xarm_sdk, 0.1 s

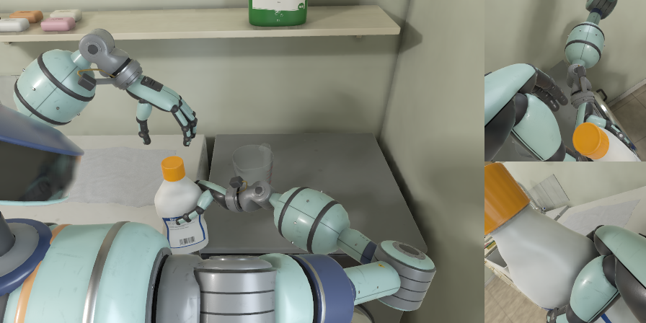R 470 -65 146, -36 84 -40, 92 39 -1, 55, tips 14 13 124, 20 84 125, 3 83 125, -13 82 121. L 474 -68 347, 0 0 -100, 4 100 0, 70, tips 15 -4 125, 21 -89 125, 4 -89 126, -12 -90 122. Camera -193 -255 775, 81 4 -59, 3 -100 -3
right.set_servo_cartesian([469.5, -65.5, 146.3, -179.1, -66.1, 112.4])
right.set_gripper_position(491)
right.move_thumb(14.4, 13.3, 124.2)
right.move_index(20.2, 84.4, 125.2)
right.move_middle(3.4, 83.0, 125.2)
right.move_ring(-13.1, 82.1, 121.5)
left.set_servo_cartesian([474.1, -68.2, 347.1, -179.9, 0.2, 177.8])
left.set_gripper_position(618)
left.move_thumb(15.2, -4.4, 124.8)
left.move_index(21.0, -89.1, 125.2)
left.move_middle(4.1, -89.3, 125.8)
left.move_ring(-12.4, -89.8, 121.6)

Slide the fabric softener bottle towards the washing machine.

right.set_servo_cartesian([469.3, -65.9, 148.0, -179.2, -66.0, 112.5])
right.set_gripper_position(360)
right.move_thumb(17.9, 44.3, 117.1)
right.move_index(20.5, 65.4, 122.4)
right.move_middle(4.2, 68.5, 122.1)
right.move_ring(-12.4, 78.7, 120.7)
left.set_servo_cartesian([473.8, -68.5, 345.2, -179.9, 0.1, 176.3])
left.set_gripper_position(619)
left.move_thumb(15.3, -4.2, 124.8)
left.move_index(20.9, -89.8, 125.7)
left.move_middle(4.1, -89.6, 126.0)
left.move_ring(-12.5, -89.6, 121.6)
